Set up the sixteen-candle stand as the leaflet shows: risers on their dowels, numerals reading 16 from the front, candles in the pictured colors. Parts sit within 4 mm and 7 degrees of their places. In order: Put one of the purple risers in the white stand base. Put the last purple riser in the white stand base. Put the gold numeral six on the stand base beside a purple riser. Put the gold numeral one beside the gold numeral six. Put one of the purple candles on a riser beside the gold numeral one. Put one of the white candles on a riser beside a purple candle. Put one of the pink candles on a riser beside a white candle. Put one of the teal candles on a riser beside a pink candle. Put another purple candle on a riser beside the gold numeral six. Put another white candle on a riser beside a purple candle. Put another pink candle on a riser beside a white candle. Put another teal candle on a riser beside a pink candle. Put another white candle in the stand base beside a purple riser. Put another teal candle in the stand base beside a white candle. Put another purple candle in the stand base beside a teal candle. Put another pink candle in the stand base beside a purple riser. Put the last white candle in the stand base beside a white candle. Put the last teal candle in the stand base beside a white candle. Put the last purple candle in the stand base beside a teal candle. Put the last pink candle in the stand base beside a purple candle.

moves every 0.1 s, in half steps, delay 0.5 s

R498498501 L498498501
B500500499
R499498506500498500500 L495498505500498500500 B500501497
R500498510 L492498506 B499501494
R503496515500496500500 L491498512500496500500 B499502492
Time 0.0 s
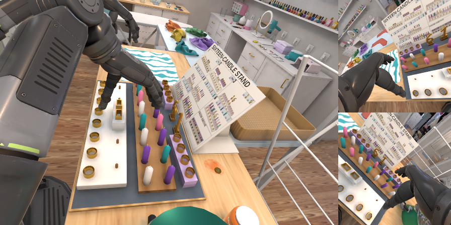C538 R490566338500600500590500544096t515488623i521606624m504606625r487607622l472604602e463555258 L467563427500600500410500456096t515512623i521394624m504394625r487393622l472396602e390545466

R502496517500496500500 L489498514500496500500 B499503489
R505498522500494500500 L488498518500494500500 B498503487
R507498524500494498500 L486498519500494500500 B498503485
R507498526500492498500 L484498519500492500500 B498504482
R509498528500492500500 L483498523500492498500 B497504480
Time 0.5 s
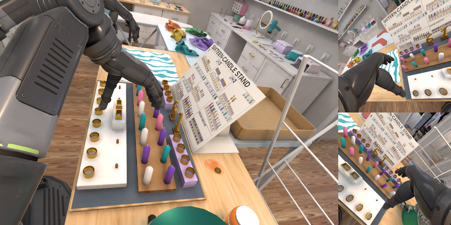C538 R490566338500600500590500544096t515488623i521606624m504606625r487607622l472604602e462555258 L467563427500600500410500456096t515512623i521394624m504394625r487393622l472396602e391545466

R508498532500492500500 L483498525500492500500 B497505480
R509496534500492500500 L482496525500492500500 B497505479
R511496536500490498500 L482498528500490500500 B497505477
R511498536500490500500 L482498528500490500500 B497505477
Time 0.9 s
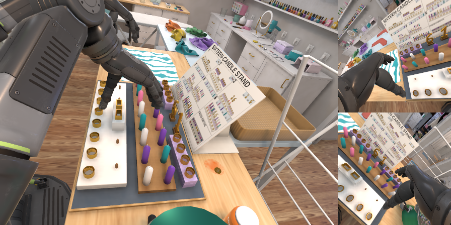C538 R490566338500600500590500544096t515488623i521606624m504606625r487607622l472604602e460554258 L467563427499600500410500456096t515512623i521394624m504394625r487393622l472396602e392545467

R510498533500492500500 L483498526500490500500 B498505477
R509498533500492500500 L481498526500492500500 B498505478
R510498533500492498500 L482498525500492500500 B497505479
R508498531500492498500 L483498523500492500500 B497505480
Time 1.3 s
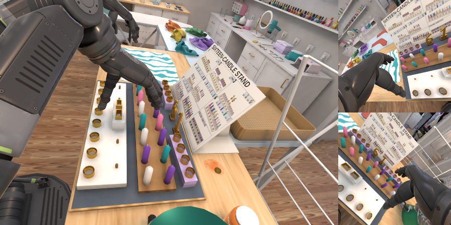C538 R490566338500600500590500544096t515488623i521606624m504606625r487607622l472604602e453553258 L467563427500600500410500457096t515512623i521394624m504394625r487393622l472396602e395546469

R507498528500492500500 L483496521500492500500 B497504481
R509498524502492500500 L485498522500492500500 B498504482
R508498522502492500500 L488498518500494500500e486496508 B498504484
R508498518 L492498514500494500500 B498503487
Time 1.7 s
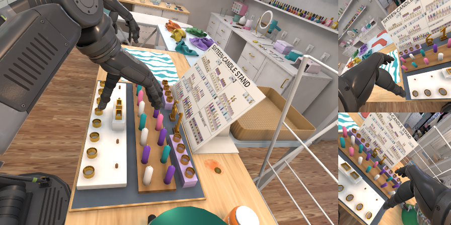C538 R490566337500600500590500543096t515488623i521606624m504606625r487607622l472604602e450552258 L468563427500600500410500457096t515512623i521394624m504394625r487393622l472396602e398547471

R502498518500496500500 L490498512 B499502489
R502498512 L492498508 B499502492
R502498506500498498500 L496498506500498500500 B499501494
R500498504 L496498504
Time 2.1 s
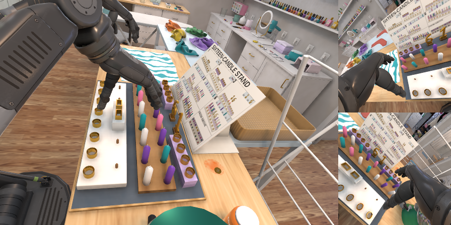C538 R490566337500600500590500543096t515488623i521606624m504606625r487607622l472604602e445552259 L467563427500600500410500457096t515512623i521394624m504394625r487393622l472396602e400548472

R498498500500498500500
hold
hold
hold
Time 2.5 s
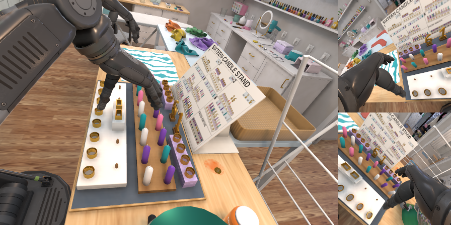C538 R490566337500600500590500543096t515488623i521606624m504606625r487607622l472604602e443552260 L468563426500600500409500458096t515512623i521394624m504394625r487393622l472396602e401547473

E509507
E527523
E545539
E547541
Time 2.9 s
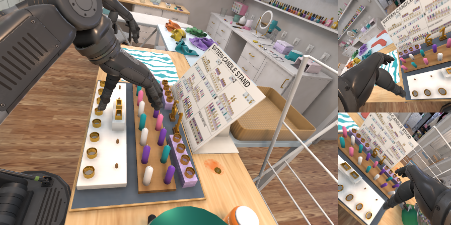C538 R490566337500600500590500543096t515488623i521606624m504606625r487607622l472604602e442552260 L468563426500600500410500457096t515512623i521394624m504394625r487393622l472396602e402547473

E533528
hold
hold
hold
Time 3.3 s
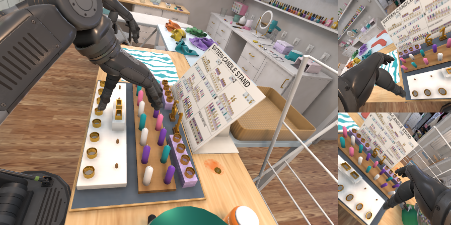C538 R490566337500600500590500544096t515488623i521606624m504606625r487607622l472604602e442552260 L468563426500600500410500457096t515512623i521394624m504394625r487393622l472396602e401547473

hold
hold
hold
hold
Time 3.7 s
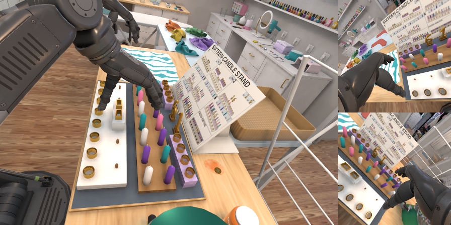C538 R490566337500600500590500544096t515488623i521606624m504606625r487607622l472604602e442552260 L468563426500600500410500457096t515512623i521394624m504394625r487393622l472396602e401547473

Lr500504501
Li501500500m501500500r500524499l501512505
Li502500500m502500500r501558481l504543504
Li502500500r502559455l507563480
Lr503537450l506549456
Lr501511468l502521458
Lr501501490l500502477
Lr500500498l500500494
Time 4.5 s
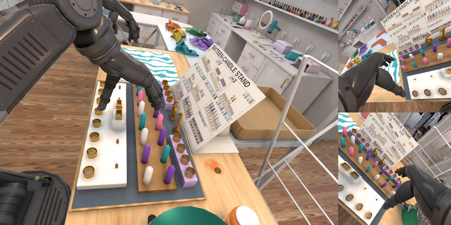C538 R490566337500600500590500543096t515488623i521606624m504606625r487607622l472604602e442552260 L468563426500600500410500457096t515512623i522395624m505394625r487410622l473403606e402547473

Lr500499495l501499496
Rr500497501
Ri501500500m501500500r500476499l501488505 Ll501500498
Ri502500500m502500500r501442481l504457504
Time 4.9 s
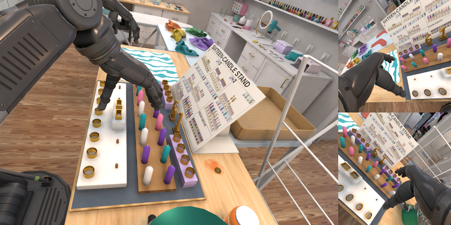C538 R490566337500600500590500543096t515488623i521606624m504606625r487607622l472604602e442552260 L468563426500600500410500457096t515512623i523394624m506394625r490461571l478462565e402547473

Ri502500500r502440455l507437480
Rr503463450l506451456
Rr501489468l502479458 Ll500499500
Rr501499489l500498477
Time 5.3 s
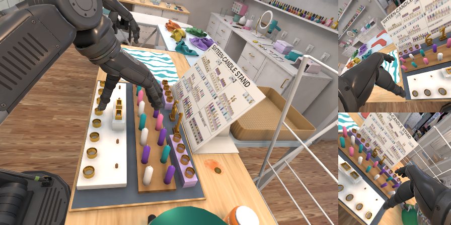C538 R490566337500600500590500543096t515488623i521606624m504606625r487599623l472602604e442552260 L468563426500600500410500457096t515512623i523394624m506394625r490460566l479461560e402547473

Rl500500494
R504502501t500503501i500493501m500496500r500501495l501501496 L502500500t500496501i501507501m500504500
R517512505500502500500t500509501i500488501m500491500r500501496 L518510501500502500500t500491501i501512501m500509500
R537528508500506502500t500511501i501486501m500488500 L538524504500506500500t500489501i500514501m500512500
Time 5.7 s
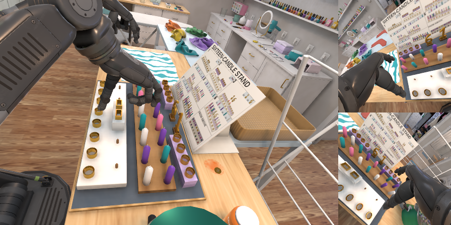C538 R490566337500600500590500543096t515488623i523606624m506606625r490540575l479538574e442552260 L468563426500600500410500457096t515512623i523394624m506394625r490460566l479462560e402547473

R562544515499508504500t500511500i501488500m500488500 L562540506500510500500t500487500i500512500m500512500
R578556519497510504500t500512500i500489500m500488500 L576550507500512500500t500488500i500511500m500512500
R584562520497512504500t500512500i500496500m500488500 L584554508500514498500t500488500i500504500m500512500
R584562520499512504500t500507500i500496500m501495500 L585554510500514498500t500493500i500504500m500505500e531526485
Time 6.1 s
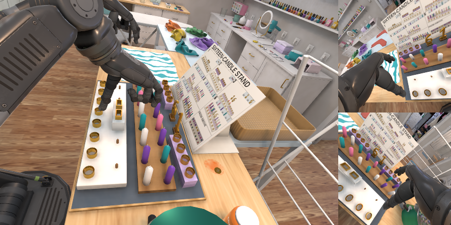C538 R491566337500600500590500543096t515489623i523601625m506604625r490540568l479539561e442552260 L468564427500600500410500457096t515510624i524399625m506396625r490460566l479461559e402547473

R584560520499512504500t500505500i500497500m501495500 L586554508500512498500t500495500i500503500m500505500
R584560518498512502500t500504500m500498500r500500499 L586554508500512498500t500496500m500502500
R584560518498512502500t499500500i500499500m500499500 L586556508500514498500t500501500i500501500m500501500
R576556517500510502500t500503500i500498500m500498500 L588556509500514498500t500497500i500502500m500502500
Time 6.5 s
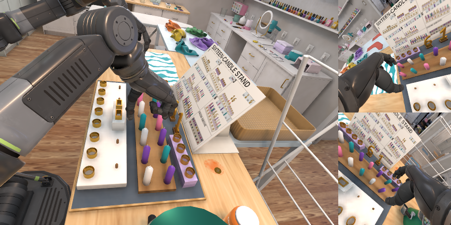C538 R504577341497600499593503538067t515505624i524585626m506588625r490540567l479539560e447555266 L482573428499600500407499464066t515494624i524415626m506412625r490460566l479461559e406552472

R557542514500508502500t500501500i500500499m500499500 L584554508500512498500t499500500i500501500m500501500
R537526508498506500500t500501500i500499500 L574546506501510496500
R516510503 L556534505501508496500t500501500e530516466
R502500498 L536520502500506498500
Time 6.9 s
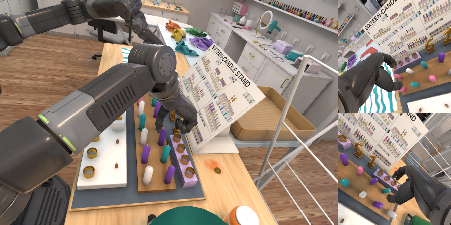C538 R522590345493600498595507530055t515512624i524582626m506582625r490540566l479539560e453560277 L501585430499600500404499473054t515487624i524418626m506418625r490460566l479461559e414558468

L516506501
Ri500501500
hold
hold
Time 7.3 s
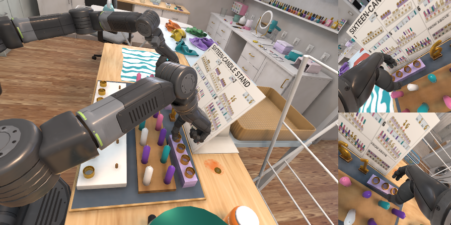C538 R534598348491600497596509525054t515513624i524581625m506581625r490540566l479539560e457564290 L518596432499600500402499481053t515487624i524419626m506419625r490460566l479461559e422564460

hold
hold
R496496499 L496496497
L496494497
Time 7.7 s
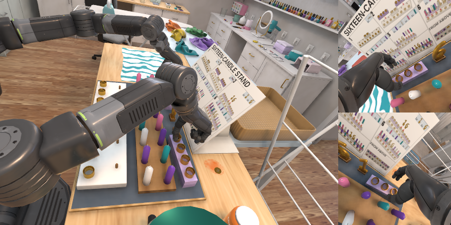C538 R534598347492600497597509525054t515513624i524581626m506581625r490540566l479539560e457564290 L521598432499600500401500483054t515488624i524419626m506419625r490460566l479461559e425565457

L496494497
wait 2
R498518500 L498518500
R498542500502500500500 L498542500
R498562500 L500564500
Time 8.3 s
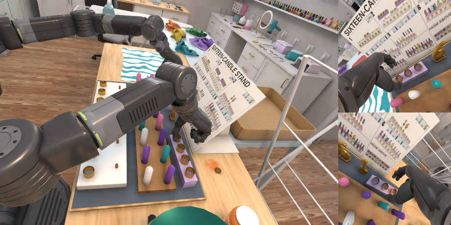C538 R534598347492600497597509525054t515513624i524582626m506581625r490540566l479539560e457564290 L521598432500600500401500483054t515488624i524419626m506419625r490460566l479461559e425565457

R498568498t500503500i500497500m500497500 L500568500t500497500i500503500m501503500
R498562498t500508500i500492500m500491500 L498564500t500492500i500508500m501508500
R496550497t500512500i500488500m500488500 L496548499498500498500t500488500i500512500m500512500
R496524499t500511500i500488500m500488500 L496524499t500489500i500513500m500512500
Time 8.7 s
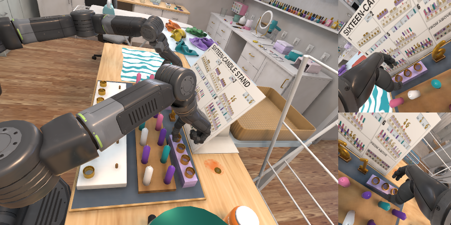C538 R533601347492600497597509525054t515513624i524582626m506581625r490540566l479539560e457564290 L521600432500600500401500483054t515488624i524419626m506419625r490460566l479461559e425566457

R496508499i500494500m500498500 Lt500490500i500506500m500505500
Rt501509498i499495499m500495498r500500499l500500499 Lt501491498i499505498m500504498r500500499l500500499
Rt502521494i498490497m499489495r500500497l500500497 L496502497t502479494i498511496m499510495r500500497l500500497
Rt503530490i498484495m499484494 Lt503470490i498517495m499515494
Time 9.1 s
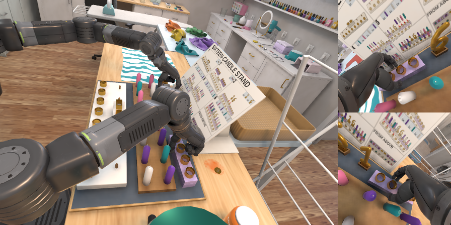C538 R534614347491600498597509525044t515517624i524576626m506576625r490540566l479539560e458571287 L521614432500600500401500483044t515483624i524424626m507424625r490460566l479461559e424573459

R498496500r500500497l501500497 L498496500r500500497l501500497
R498478500t503531490i499483496m500483495r500500497l501501498 L498478500t503470490i498518496m500516495r500500497l501499498e503484494
R496452499l501501498 L496452499l501499498
R494416499r500500497l500500498 L492414497r500500497l500500498
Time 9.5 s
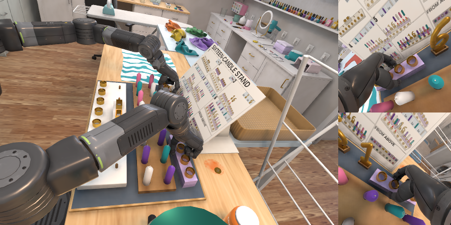C538 R534616347492600498597508525036t515521625i524572626m506572626r490540565l479539559e458573286 L521616432501600500401501483036t515479625i524428626m507428626r490460565l479461559e424575460

R484394497 L485392495
R464390498498502500500r500501497l500500498 L464392488i498517495r500499497l500500498
R440406496 L439410480e477456518
R414434492498504500500 L414442471e463472536
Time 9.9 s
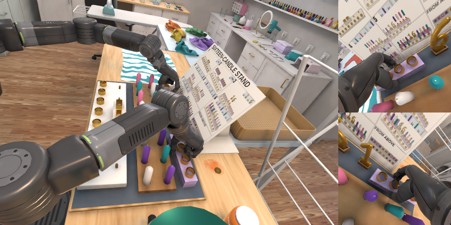C538 R534613348491600498597509525034t515522624i524571625m507571626r490540561l479540555e457571287 L521613432500600500401500483034t515478624i524429626m507429625r490460561l479460555e424572460

R396462489498504500500t504531490r499501498l500501499 L398472465r500499498l500499499e461486542
R388486489496506499500 L391496463e456496545
R384498489 L389506463e459502542
R384506489496504501500m498483493r500502499l500501499 L389512463500500502500r499499499l500499499e462502536
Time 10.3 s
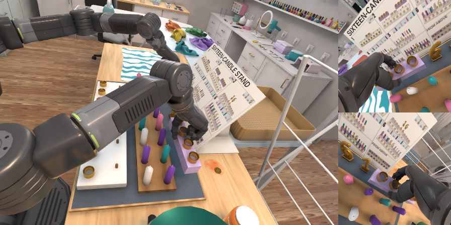C538 R529594347492600498597509524034t514522624i525571626m507571626r491540558l479540553e456563287 L516594431501600500401500483034t515478624i524429626m507429625r490459558l479460553e423565460

R390518490496504501500e480498460 L393518464e467504529
R408538493498504502500e485504469 L404530468e472506524
R428560492e490518472 L419548472
R458566495499502504500 L448556481
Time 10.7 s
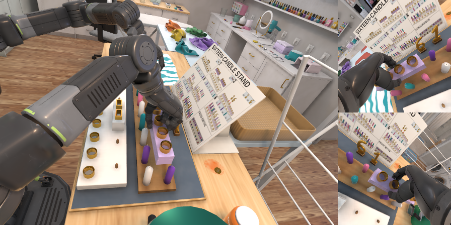C538 R505588345493600496598508520034t515522624i525571626m507571626r490542556l478541552e451557272 L493590423501600500401501483034t515478624i524430626m507429625r490458556l478459552e411561471

R484544499 L479542490
R496524499 L494524497
hold
hold
